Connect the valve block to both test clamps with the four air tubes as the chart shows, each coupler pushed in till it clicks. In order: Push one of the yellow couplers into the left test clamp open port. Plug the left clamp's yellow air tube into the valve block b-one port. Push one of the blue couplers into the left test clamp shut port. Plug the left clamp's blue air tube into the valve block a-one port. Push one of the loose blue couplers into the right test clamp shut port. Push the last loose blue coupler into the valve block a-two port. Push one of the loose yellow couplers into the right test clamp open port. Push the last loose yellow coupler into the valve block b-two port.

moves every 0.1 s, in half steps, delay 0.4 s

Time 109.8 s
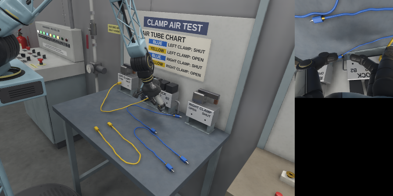C525 R521620470536591518460498592032t500471658i530622659m500527660r470625657e448452445

R532508402498540496500
R533510404498540496500
R533508404500540496500
R531508406500538496500
R531508404498538496500
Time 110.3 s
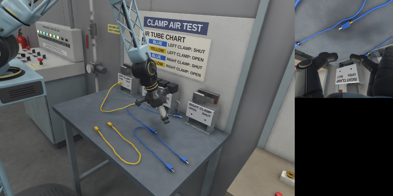C525 R529621444543590505495497600032t500471658i530622659m500527660r470625657e451456447

R533512406498538496500
R531516410498536498500
R529518419500530498500
R522520433500522498500
R512514461498514498500
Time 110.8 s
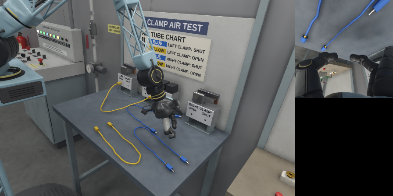C525 R538624419544589490529496596032t500471658i530622659m500527660r470625657e456462445

R505506486
R500500500498500498500
hold
hold
R502528498504498506500t500501500i500503497m500498500
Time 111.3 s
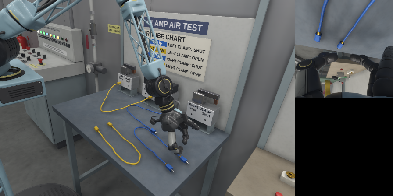C525 R543628402543588481549496587032t500471658i530622659m500527660r470625657e461467442

R502552494505496510500i500504496
R503560488505496510500
R500548496504498506500
R498534500
R498528500
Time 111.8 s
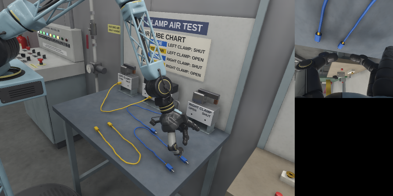C525 R543631402541589482548496588031t500472657i530622660m500526660r470625657e464470437

R500516498
Ri500502498
Ri500503497
Rt500500501i500503497
Rt500501501i500501499m500498500
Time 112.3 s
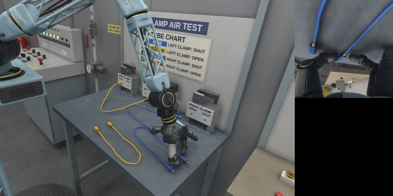C525 R544642401538591485547495588029t500472658i530623658m500525660r470625657e468476432

Rt500504501m500495500
hold
Rt500504500m500495500
Rt500503500m500495500
Rt500503500m500495500
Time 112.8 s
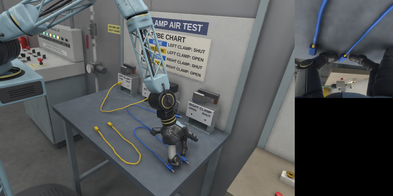C525 R544642401538591485547495588026t500474658i530624657m500523660r470625657e468476432

Rt500503500m500495500
Rt500500499m500498498
Rt500503498i500497502m500493496r500495504
Rt500506496i500493506m500489493r500493506
Rt500507496i500490508m500489494r500493506
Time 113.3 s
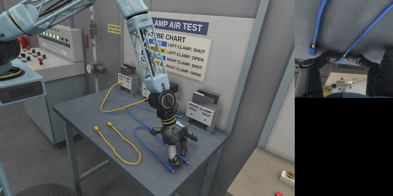C525 R544642401538591485547495588016t500478658i530624658m500517660r470625657e468476432

Rt500509496i500489509m500489495r500492506
Ri500488509m500489496r500492506
R498506496496500502500i500489509r500492506
R498508496t500509496i500489508m500488495r500492505
R498508494t500509496i500490508m500487494r500492505
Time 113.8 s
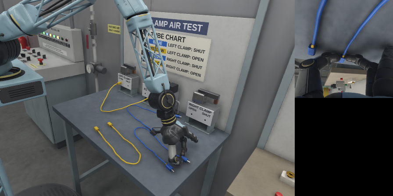C525 R544641402539591486546493588012t500479657i530620661m500514658r470617663e468476431

R498504494t500511495m500484492r500493504
R498492494t500516491i500491507m500476485r500493504
R498474498t500517490i500491507m500475483r500494503
R499450518t500518490m500473483r500494503
R500428544t500516491i500496503m500475484r500495502
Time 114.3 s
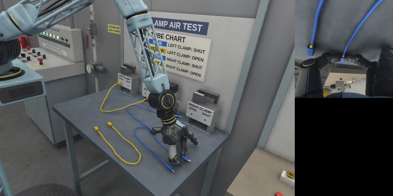C525 R544641402539591488546492588010t500480657i530618663m500514660r470605671e468475429

R498414564t500514493i500497502m500479488r500495502
R498412574t500512493m500481489r500495502
R491418580t500513492i500499500m500479487r500497501
R481426585500498500500t500515491i500501499m500476485
R467436588500494500500t500517490m500474483
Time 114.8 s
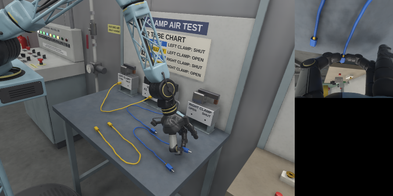C525 R544627409538591485546495588010t500481658i530608670m500514660r470597675e461465434

R455446590500494500500m500473482r500501500
R447458591500494502500
R441466595500492502500
R439468593500492500500
R439468593502492500500
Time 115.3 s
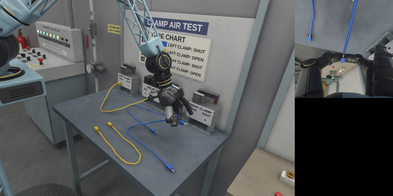C525 R537609431539591486544495590009t500481658i530603673m500514660r470594676e446451446

R439466593502492500500t500516491m500475484r500499500
R439466591500490500500t500514492m500477486
R437470591500490502500m500478487
R437474593502488502500t500511494i500504498m500482490r500499501
R439482591502480500500t500509495m500485492
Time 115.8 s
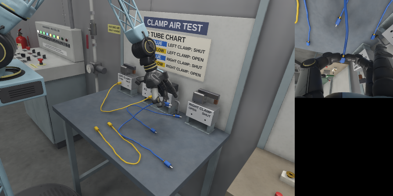C525 R522600455540591490537494593009t500481658i530603673m500514660r470594676e430442460

R437492589502470502500m500486492
R439502583504464502500m500485492
R446510567506462502500t500511494m500482490r500501499
R453516559506460502500t500513493m500480488
R457518556506460502500t500514492m500477486
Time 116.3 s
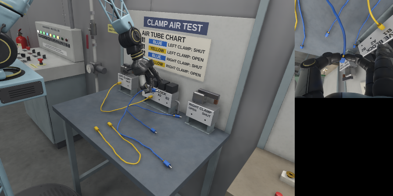C525 R506595479541591498522493597010t500481658i530606672m500514660r470593677e415435468

R459518554506460502500t500516491m500475484
R459520552506460502500t500517489m500473481
R459520552506460502500
R459520554506460502500
R457520554508460504500m500473482
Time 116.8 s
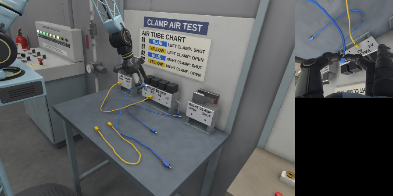C525 R493598496538591515487489599009t500481658i530607671m500514660r470594676e415434464

R455522556508460504500
R451524559506460502500
R444528567506460502500
R436532572506464504500
R434536574504466504500
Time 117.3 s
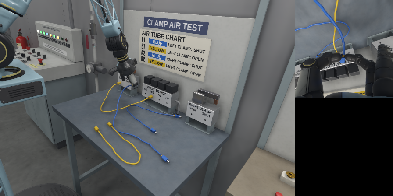C525 R482603510528591531454485587009t500481658i530607671m500514660r470594676e423436459

R429536580504470504500
R427538582504474502500
R444544575504478502500
R464548566502482502500t500516491m500475484
R493550554500488502500t500514492m500478486
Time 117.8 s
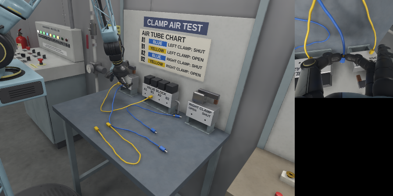C525 R466612529515590540429481568009t500481658i530607671m500514660r470594676e429443465

R512544539t500516491m500475484
R515528521502498500500t500517489m500473481
hold
Rt500516491m500475484
Rt500513493i500499501m500480488r500498501
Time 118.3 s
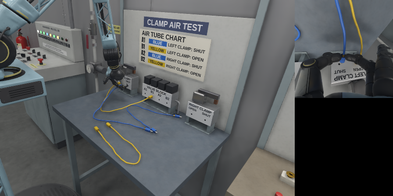C525 R459623546508590543421480557009t500481658i530607671m500514660r470594676e434454478

Rt500509495i500498501m500485491r500496502
R502500500t500508496i500499500m500486493r500498501
R510500507498502500500i500501499
R517498513498504502500r500502499
R523498517498504502500
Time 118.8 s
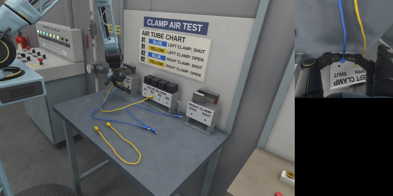C525 R460625547508590543420479557009t500481658i530606672m500514660r470593677e435455479

R523498513
R517500513498502502500
R511498513
R511498511
R509498511502500500500
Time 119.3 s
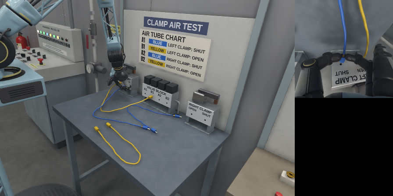C525 R464624549508590542422480559010t500481658i530602674m500514661r470593677e439457476

R508500508t500509495i500506496m500485492r500501499
R508500506t500511494m500482490
R506500506t500513493m500480488
R508500508t500514492m500477486r500501500
R507500510t500516490m500475483
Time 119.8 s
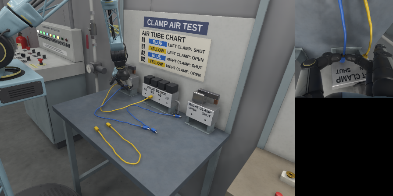C525 R466624552508591542422479559010t500481658i530602674m500514661r470593677e444460473

R509500511t500517489m500473481
R509500511
R511500513500498500500
R511498513500496500500t500517490
R509498511500496500500
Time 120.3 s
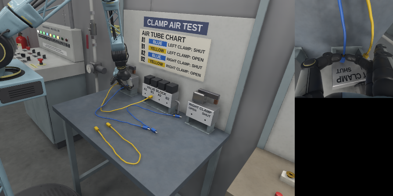C525 R467624553507591542422479560009t500481658i530602674m500514660r470595676e445461472

R509498511500496500500
R509500513500496500500
hold
hold
R509500513502502500500
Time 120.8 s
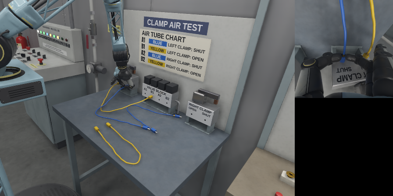C525 R468624553506591541420479557009t500481658i530602674m500514660r470595676e449463468

hold
R509498513500502498500
hold
R511498513500498500500
R511498513502496500500
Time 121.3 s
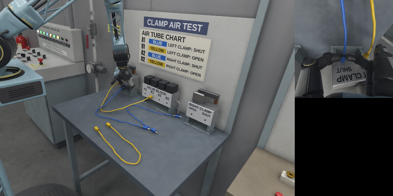C525 R468624553506591542420479557009t500481658i530602674m500514660r470595676e450463467

hold
R509498515500498500500
hold
hold
R507500510
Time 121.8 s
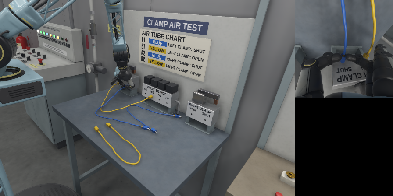C525 R468624553506591542420479556009t500482658i530602674m500515660r470595676e449463468

R504500506
R500500502
R496500498
hold
hold
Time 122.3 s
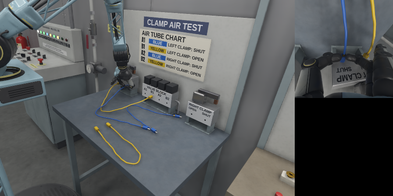C525 R468624553506591542420479556009t500482658i530602674m500514660r470595676e450463467

Rt500513492i500504497m500478486
Rt500504497i500502499m500492496
R498500500t500499500i500501500m500499500
Rm500501500
Rt500499500
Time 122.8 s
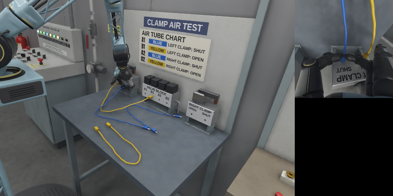C525 R468624553506591542420479556009t500482658i530602674m500514661r470595676e449462467

Rt500499500i500499500m500501500
Rt500497500i500504498m500504500r500505497
Rt500493500i500510493m500508499r500513493
Rt500492500i500515490m500509499r500520489
Rt500495500i500512491m500505499r500520488
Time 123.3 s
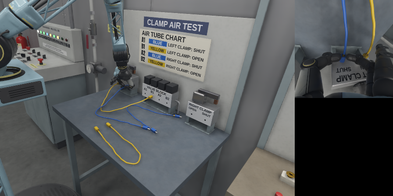C525 R468624553506591542419479556013t500480658i530602674m500516661r470595676e450463467

Rt500499500i500512491r500516489
Rt500501500i500506495r500510492
Ri500509492m500499500r500506495
Ri500505496r500503497
Ri500504496r500503497
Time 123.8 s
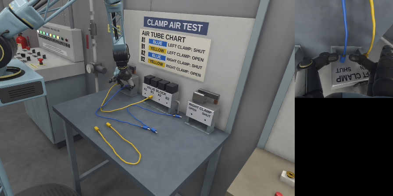C525 R468624553505591542419479555028t500473658i530616665m500524660r470618663e450463467

R502500502i500504496
R500496500i500502498r500504497
R493476490500502500500
R485460479500504500500t500498500m500502500r500502498
R482464469500510500500t500495500m500506500
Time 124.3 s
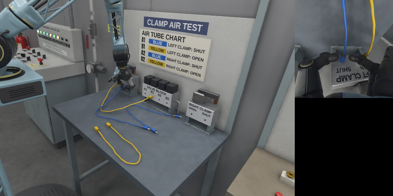C525 R468624553505591542419479555026t500474658i530623658m500523660r470622660e450463467

R484484463500518500500t500492500m500509500
R486492463500520500500t500489502m500511502
R486492459498524498500t500488507m500511507e423462552
R489494445498530498500t500489511m500512512e423466548
R489496439498534498500t500490514m500511514e425472546
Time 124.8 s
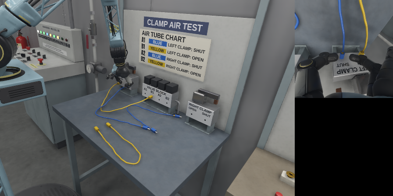C525 R465618547508590542424479561034t500470658i530624657m500528660r470625657e441454468

R494498436498536498500
R504500434498538498500
R512502433498538498500t500498502
R518504435498538498500t500501500
R524506435498538498500t500501499
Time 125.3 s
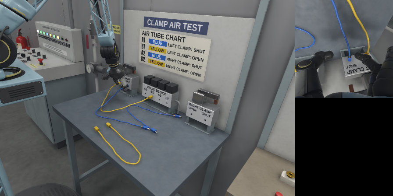C525 R462617534520590538442479579068t500454672i530624657m500546675r470624657e423446479

R528508437498540498500t500501499
R528508435498540498500t500500499
R528508437498538498500t500499500
R528508435498538498500
R530508436498538498500
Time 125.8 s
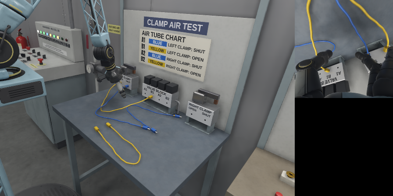C525 R467618516532590529473479594069t500453674i530624657m500546676r470624657e415445485

R530508438498538498500
R528508437498538500500
R528508437498538500500
R530506438498538498500
R530506438498538498500
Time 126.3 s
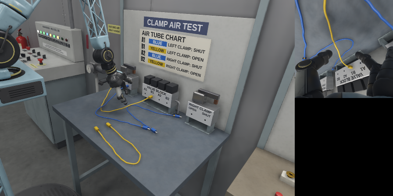C525 R475620499541590516506480598070t500452674i530624657m500546676r470624657e414447489

R530508438498540498500
R533508440498540500500
R539508448498538500500
R548506461498538500500
R559506477498536498500
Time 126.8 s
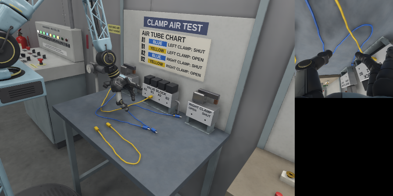C525 R482622483544590501539480590070t500452674i530624657m500546676r470624657e416450492

R564506496498534498500
R560512507498526498500
R536530508498514500500
R512548503
R500548500
